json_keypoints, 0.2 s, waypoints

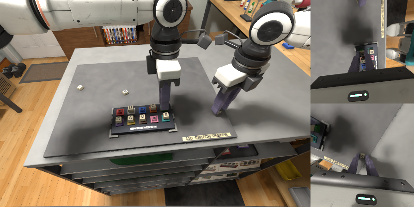R 422 -214 39, 0 0 -100, 44 -90 0, 26. L 422 -27 60, -10 -2 -99, -99 -11 10, 17. Base. Head 0 52. Camera 145 0 412, 62 0 -79, 0 -100 0
{"right": {"points": [422.3, -213.5, 158.7, 412.1, -192.8, 38.7, 432.6, -234.2, 38.7]}, "left": {"points": [434.0, -24.6, 179.3, 403.4, -29.6, 61.9, 440.1, -25.3, 58.1]}, "base": [0.0, 0.0, 0.000], "head": [0.000, 0.906]}

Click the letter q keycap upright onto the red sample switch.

{"right": {"points": [422.3, -213.7, 151.7, 412.2, -193.0, 31.8, 432.4, -234.0, 31.7]}, "left": {"points": [433.9, -24.6, 170.4, 411.7, -28.6, 52.1, 431.8, -26.3, 50.0]}}
